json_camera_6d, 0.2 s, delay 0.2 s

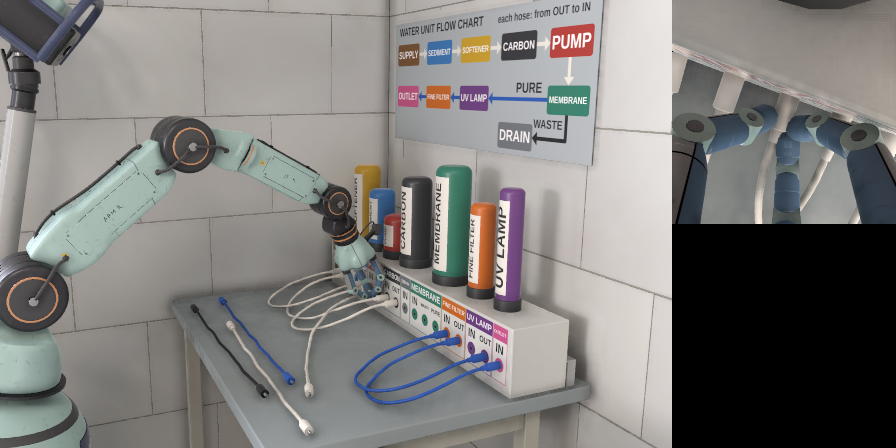R 80 156 1583, 37 82 43, 28 34 -90, 6, tips 0 -14 145, 3 9 143, -7 8 142. Base. Camera 523, 0 -98 -20
{"arm": {"position": [0.080, 0.156, 1.583], "rotation": [0.886, -0.451, 0.104, 0.279, 0.341, -0.898], "gripper": 0.006, "thumb": [0.000, -0.014, 0.145], "index": [0.003, 0.009, 0.143], "middle": [-0.007, 0.008, 0.142]}, "base": [0.000, 0.000, 0.000]}

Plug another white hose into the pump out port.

{"arm": {"position": [0.080, 0.157, 1.583], "rotation": [0.882, -0.462, 0.093, 0.275, 0.344, -0.898], "gripper": 0.000, "thumb": [0.000, -0.014, 0.141], "index": [0.005, 0.006, 0.138], "middle": [-0.008, 0.005, 0.138]}, "base": [0.001, 0.000, 0.000]}
